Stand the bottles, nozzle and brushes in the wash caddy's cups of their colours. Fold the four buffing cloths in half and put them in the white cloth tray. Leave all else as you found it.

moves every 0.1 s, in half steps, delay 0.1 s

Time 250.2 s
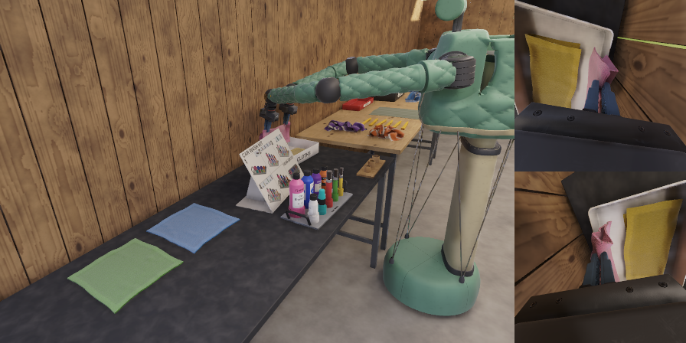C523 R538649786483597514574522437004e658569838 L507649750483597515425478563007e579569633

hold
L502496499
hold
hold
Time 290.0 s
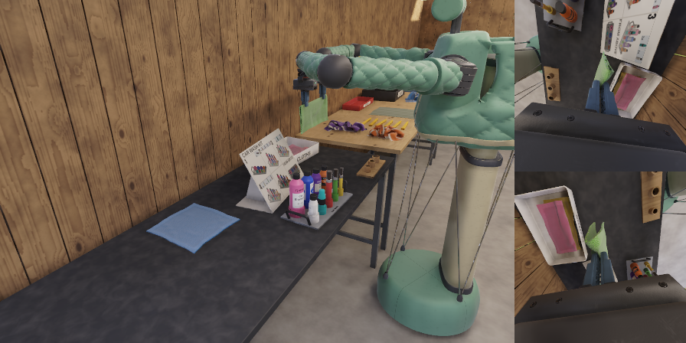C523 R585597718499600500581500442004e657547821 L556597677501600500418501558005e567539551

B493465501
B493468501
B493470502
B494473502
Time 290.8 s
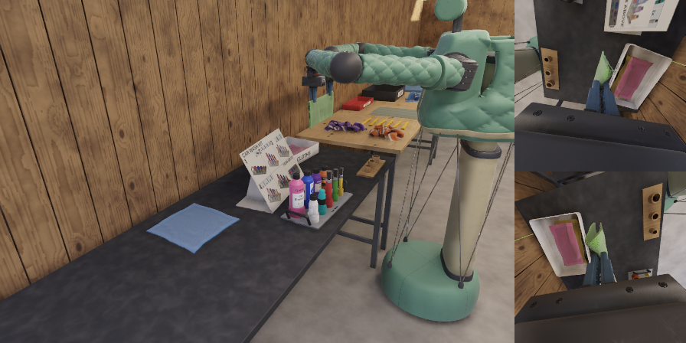C523 R598597739499600500582501443004e669547843 L569597698501600500418501557005e581539572

B498488500
B498492500
B498495500
hold
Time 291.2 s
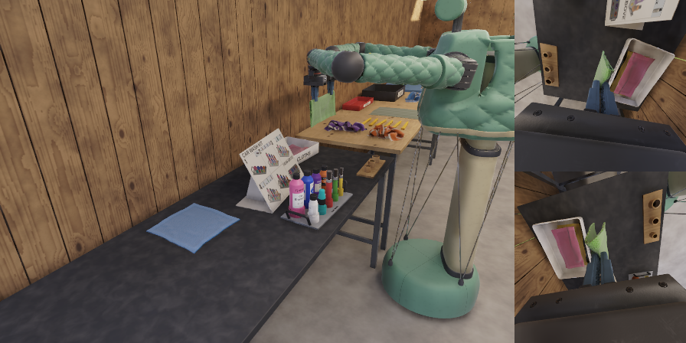C523 R600597744499600500582500443004e671547847 L572597703501600500418501557005e584539577

hold
hold
hold
hold
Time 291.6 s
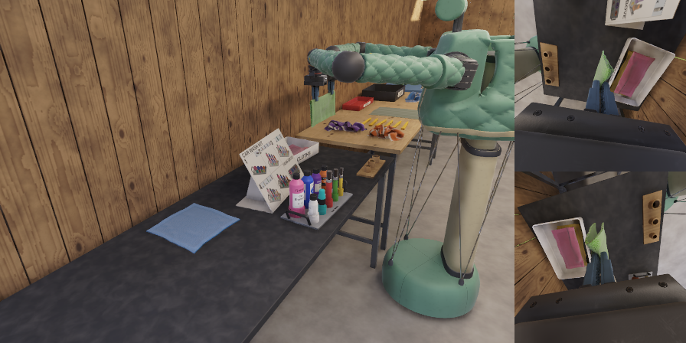C523 R601597744499600500582501443004e672547848 L572597703501600500418501557005e585539577

hold
hold
hold
hold
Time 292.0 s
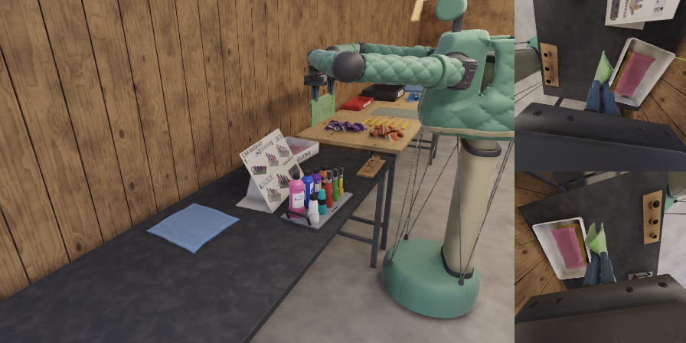C523 R600597744499600500582500443004e672547848 L572597703501600500418501557005e585539577

hold
hold
hold
hold
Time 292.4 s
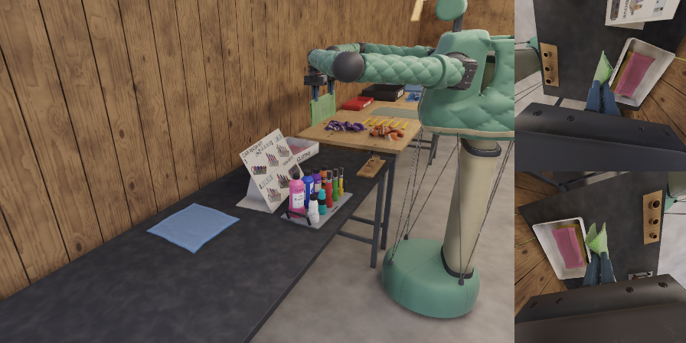C523 R600597744499600500582500443004e672547848 L572597703501600500418501557005e585539577

hold
hold
hold
R494498506 L494498506501500502500
R482500513501500502500 L482500513
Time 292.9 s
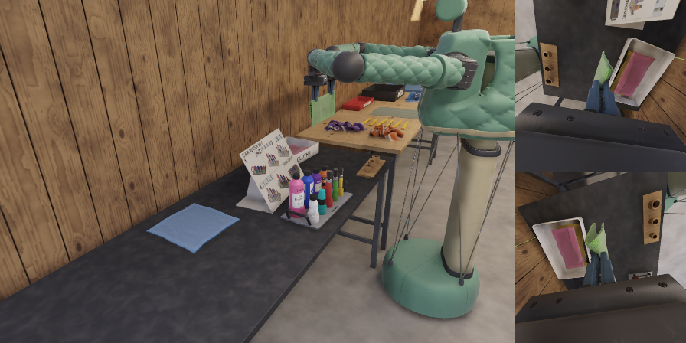C523 R600597744499600500582501443004e672547848 L572597703501600500418500557005e585539577

R472502523502502503500 L469502522502502503500
R462502529503502505500 L458502531503502505500
R448502538504502507500 L446504539504502507500
R442504544506502506500 L439504546504502507500e484508553
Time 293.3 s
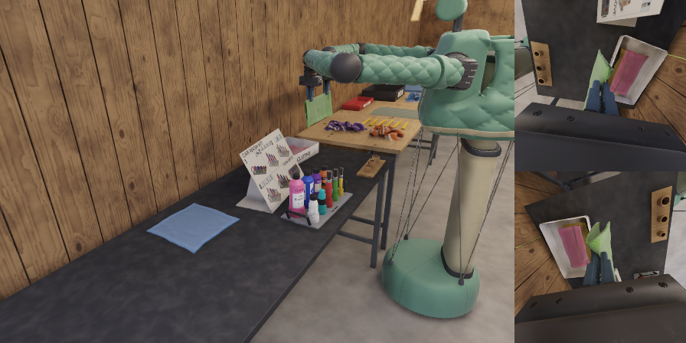C523 R593598749497600501581503442004e672548848 L564598708498600502419497558005e583540581

R439504546506502506500e487502491 L435506546504502507500e484504557
R437504547504502507500e487504491 L434504549505502508500
R435502546505502508500e484506489 L431504548505502508500
R436506545505504508500e484508489 L433506547505502508500
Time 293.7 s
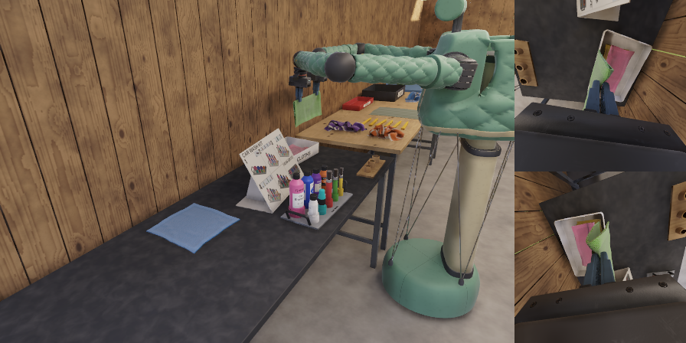C523 R580600758494600504580508441004e671548847 L550600718494600505420492559005e580540590

R438508544507504507500 L433510547505504508500
R438516544507502507500 L434518546505504508500
R439522541506502510500 L436524545505502508500
R442532539505502508500 L437532542505502508500
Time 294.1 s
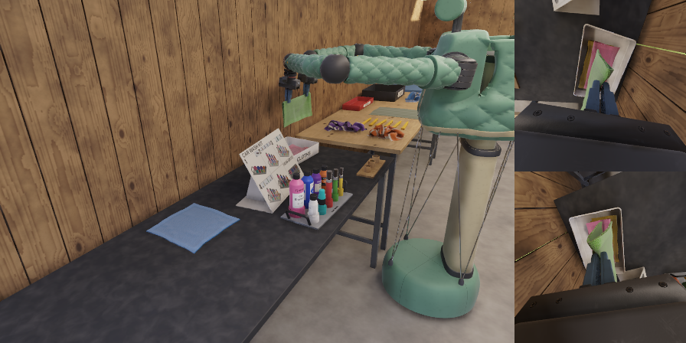C523 R566603768490599508579513440004e669549846 L536603729490599509422486561005e578543600

R445540537507502507500e474520481 L442540539505502508500
R449550535507504507500 L445548537505502508500e493538556
R455554531505504508500 L453558530504502507500e493542556
R461562525504502507500 L457562529504504507500e495544553
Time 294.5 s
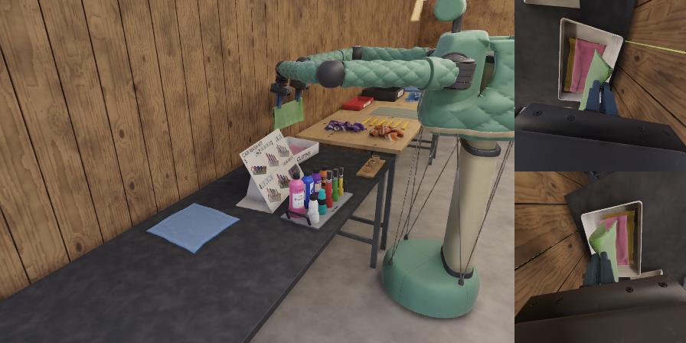C523 R554613776485598512576519438004e666552844 L523613737485598512423481561005e576549610

R464564522504502507500 L461568525504502507500
R468572520506502506500 L464570522504502507500
R468572520506502506500 L466572521505502504500
R471576518503502505500 L468576520505502504500e502556551
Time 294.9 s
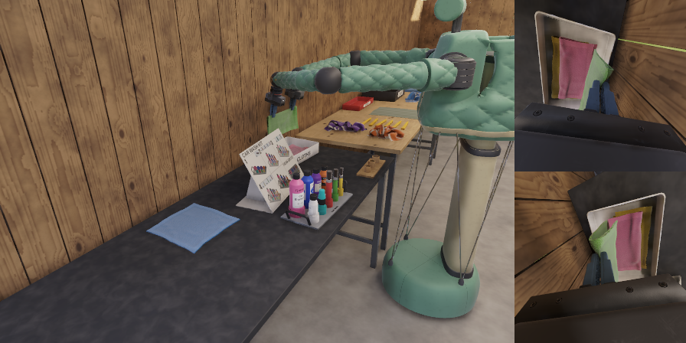C523 R547627781482597515575523438004e663559842 L515627743482597515425477562005e576557617

R473576517502502503500 L471578518
R476576515 L476576518
R484570512502500503500 L482572513
R488556510 L486556509
